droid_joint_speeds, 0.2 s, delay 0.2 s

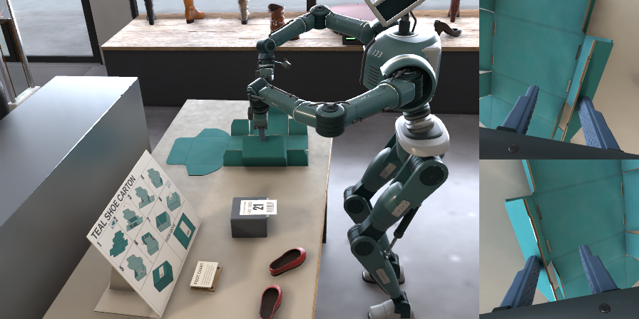R joints 101 40 -107 88 114 -66 42, 514 -141 161, -1 36 -93, 2 93 36, 50. L joints 85 40 -83 87 100 -79 44, 518 138 161, -1 -34 -94, 1 94 -35, 51. Torso joints 388. Base. Camera 394 1808 1060, 11 -85 -52, -99 -9 -7

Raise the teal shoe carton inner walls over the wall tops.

[-0.04, -0.31, -0.01, -0.08, 0.02, 0.17, 0.19, 0.55, -0.03, -0.31, -0.03, -0.07, -0.07, 0.14, 0.21, 0.54, 0.000, 0.000, 0.000, 0.00]
